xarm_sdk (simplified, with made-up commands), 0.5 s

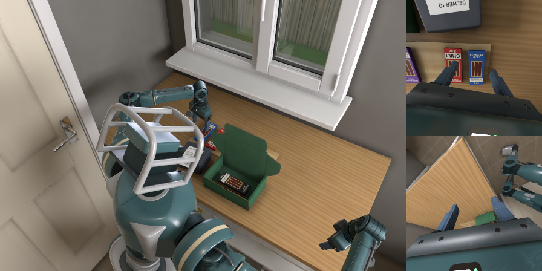R 441 -381 960, 4 38 -92, -100 8 -1, 74. L 486 381 897, -3 2 -100, -8 100 2, 74. Base. Camera -176 -553 2021, 40 56 -72, 78 -62 -5
right.set_servo_cartesian([441.4, -380.7, 960.2, -179.4, 22.4, -94.2])
right.set_gripper_position(575)
left.set_servo_cartesian([485.8, 381.5, 896.8, 178.8, -1.5, -175.5])
left.set_gripper_position(575)
base.move(0.0, 0.0, 0.0)

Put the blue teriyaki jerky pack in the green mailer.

right.set_servo_cartesian([441.4, -380.6, 959.7, -179.4, 22.4, -94.2])
left.set_servo_cartesian([527.8, 408.2, 863.4, 179.7, 0.2, -162.7])
base.move(0.0, -0.1, 0.0)
